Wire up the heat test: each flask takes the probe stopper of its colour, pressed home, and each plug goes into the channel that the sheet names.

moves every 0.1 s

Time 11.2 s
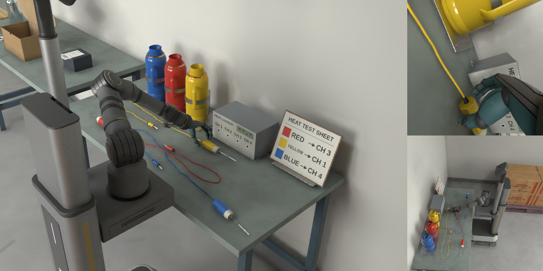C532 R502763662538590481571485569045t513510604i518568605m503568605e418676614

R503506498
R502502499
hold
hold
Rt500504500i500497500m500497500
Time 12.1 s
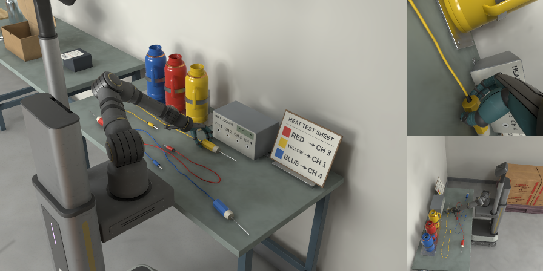C532 R503765662538590481571485569033t513516605i518562605m504562605e418677614

Rt500504500i500495500m500495500
Rt500504500i500495500m500495500
Rt500499500m500501500
Rt500508498i500495499m500498499
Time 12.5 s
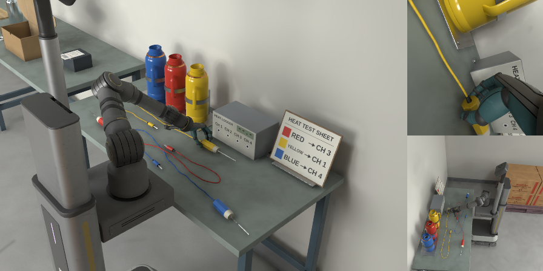C532 R503765662538590481571485569029t513517605i518558606m503559606e418677614

Rt501516496i500491497m500495498
R500498499t502522494i499488496m500493498
R499489498
R496478496501500501500t502521494i499487496m500493498
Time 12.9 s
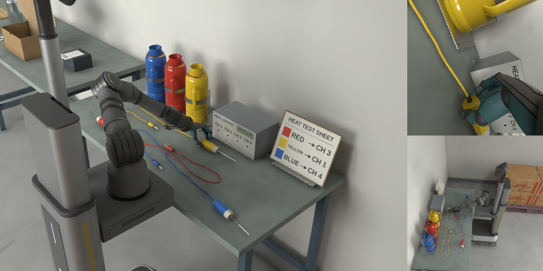C532 R503765662538590481571485569026t513519604i518557605m503559605e418677614

R494464493504502504500
R492453491508503508500
R490443491511505512500
R489437491514506515500
